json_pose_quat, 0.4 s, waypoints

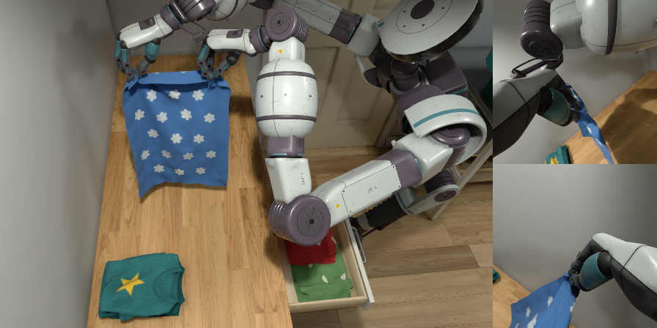R 899 5 1322, 31 6 -95, 93 19 32, 0, tips 20 46 154, 30 62 154, 8 63 155. L 687 4 1322, 32 -9 -94, -91 23 -33, 0, tips 20 -47 154, 29 -64 155, 4 -59 153. Base. Camera 727 863 2019, -11 -60 -79, -99 11 5
{"right": {"position": [0.899, 0.005, 1.322], "rotation": [0.105, 0.626, 0.763, 0.122], "gripper": 0.000, "thumb": [0.020, 0.046, 0.154], "index": [0.030, 0.062, 0.154], "middle": [0.008, 0.063, 0.155]}, "left": {"position": [0.687, 0.004, 1.322], "rotation": [0.100, -0.604, 0.779, -0.134], "gripper": 0.000, "thumb": [0.020, -0.047, 0.154], "index": [0.029, -0.064, 0.155], "middle": [0.004, -0.059, 0.153]}, "base": [0.000, 0.000, 0.000]}

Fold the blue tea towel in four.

{"right": {"position": [0.902, 0.000, 1.321], "rotation": [0.102, 0.626, 0.763, 0.123], "thumb": [0.025, 0.082, 0.138], "index": [0.028, 0.042, 0.143], "middle": [0.007, 0.050, 0.148]}, "left": {"position": [0.688, -0.001, 1.321], "rotation": [0.101, -0.604, 0.779, -0.131], "thumb": [0.026, -0.084, 0.137], "index": [0.029, -0.038, 0.143], "middle": [0.007, -0.050, 0.148]}, "base": [0.001, -0.002, -0.002]}
